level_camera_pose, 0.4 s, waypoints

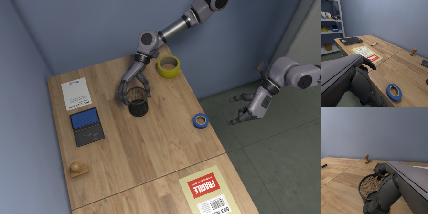R -95 846 575, 23 74 -64, -91 -7 -41, 76, tips 15 2 124, 25 93 125, 5 93 125, -15 93 122, -37 92 108. L 251 809 489, -66 74 15, 14 -7 99, 56, tips 15 2 125, 25 -94 126, 5 -44 74, -11 -40 66, -27 -37 59. Camera 925, -1 85 53, 100 1 0
R476711394523574436409493459076t500500500i500500500m500500500r500500500l500500500 L563702372434574515514493599056t500500500i500500500m500500500r500500500l500500500

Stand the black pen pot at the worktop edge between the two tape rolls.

R476711394523574436409493459058t502527498i499490501m500495500r500495500l500496502 Li500501500
